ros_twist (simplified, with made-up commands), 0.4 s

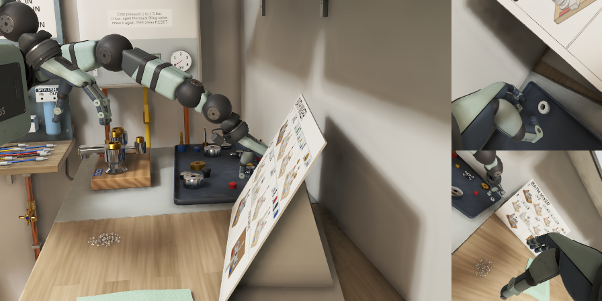R 402 -211 248, 0 0 -100, 100 0 0, 81, tips 13 -10 103, 18 89 104, 3 90 105, -11 90 102. L 712 72 39, 0 0 -100, -99 -12 0, 20, tips 13 -17 91, 14 -62 91, 5 -37 62, -8 -34 55. Base. Camera 804 -1101 433, -14 96 -26, 99 14 -2

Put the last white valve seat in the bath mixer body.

right_twist: {linear: {x: 0.000, y: 0.000, z: 0.000}, angular: {x: 0.00, y: 0.00, z: 0.00}}
right_gripper: {position: 0.081}
right_thumb: {thumb_x: 0.000, thumb_y: 0.000, thumb_z: 0.000}
right_index: {index_x: 0.000, index_y: 0.000, index_z: 0.000}
right_middle: {middle_x: 0.000, middle_y: 0.000, middle_z: 0.000}
right_ring: {ring_x: 0.000, ring_y: 0.000, ring_z: 0.000}
left_twist: {linear: {x: 0.001, y: -0.005, z: -0.011}, angular: {x: 0.00, y: 0.00, z: 0.00}}
left_gripper: {position: 0.020}
left_thumb: {thumb_x: 0.000, thumb_y: 0.000, thumb_z: 0.000}
left_index: {index_x: 0.000, index_y: 0.000, index_z: 0.000}
left_middle: {middle_x: 0.000, middle_y: 0.000, middle_z: 0.000}
left_ring: {ring_x: 0.000, ring_y: 0.000, ring_z: 0.000}
cmd_vel: {linear: {x: 0.000, y: 0.000}, angular: {z: 0.000}}
